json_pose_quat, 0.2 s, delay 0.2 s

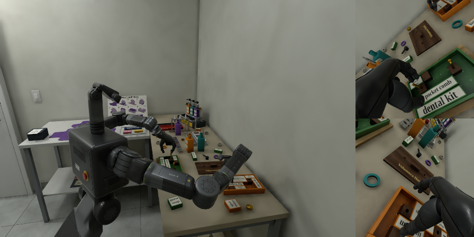R 540 -411 68, 1 0 -100, 62 78 1, 92, tips 15 -6 125, 24 101 126, 6 100 126, -10 40 66, -21 39 60. L 446 -15 109, 0 0 -100, -81 59 0, 38, tips 15 -20 124, 24 -73 125, 7 -74 125, -10 -40 66, -22 -39 60. Base. Camera -330 -857 719, 68 66 -32, 69 -72 0
{"right": {"position": [0.540, -0.411, 0.068], "rotation": [0.005, 0.328, 0.945, 0.004], "gripper": 0.092, "thumb": [0.015, -0.006, 0.125], "index": [0.024, 0.101, 0.126], "middle": [0.006, 0.100, 0.126], "ring": [-0.010, 0.040, 0.066], "little": [-0.021, 0.039, 0.060]}, "left": {"position": [0.446, -0.015, 0.109], "rotation": [0.002, -0.453, 0.892, 0.001], "gripper": 0.038, "thumb": [0.015, -0.020, 0.124], "index": [0.024, -0.073, 0.125], "middle": [0.007, -0.074, 0.125], "ring": [-0.010, -0.040, 0.066], "little": [-0.022, -0.039, 0.060]}, "base": [0.000, 0.000, 0.000]}

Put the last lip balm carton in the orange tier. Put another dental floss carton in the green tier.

{"right": {"position": [0.447, -0.350, 0.069], "rotation": [-0.001, 0.287, 0.958, 0.002], "gripper": 0.096, "thumb": [0.015, -0.009, 0.124], "index": [0.023, 0.103, 0.125], "middle": [0.006, 0.103, 0.126], "ring": [-0.010, 0.040, 0.065]}, "left": {"position": [0.507, 0.064, 0.128], "rotation": [0.002, -0.469, 0.883, 0.001], "gripper": 0.039, "middle": [0.006, -0.074, 0.125], "little": [-0.021, -0.039, 0.060]}}
